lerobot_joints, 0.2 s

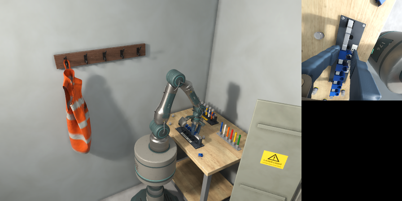R joints -7 11 137 0 39 -92, 347 42 86, -12 -2 -99, -98 -17 12, 33. Torso joints 192. Base. Camera -415 -1244 1218, 25 84 -49, 96 -29 0
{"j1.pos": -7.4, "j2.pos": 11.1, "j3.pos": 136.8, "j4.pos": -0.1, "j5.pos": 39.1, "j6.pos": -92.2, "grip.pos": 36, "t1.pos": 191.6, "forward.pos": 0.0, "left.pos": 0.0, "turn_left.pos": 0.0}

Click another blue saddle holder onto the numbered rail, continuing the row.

{"j1.pos": -7.5, "j2.pos": 11.1, "j3.pos": 135.9, "j4.pos": -0.7, "j5.pos": 41.1, "j6.pos": -91.1, "grip.pos": 1, "t1.pos": 191.2, "forward.pos": 0.1, "left.pos": 0.1, "turn_left.pos": 0.0}
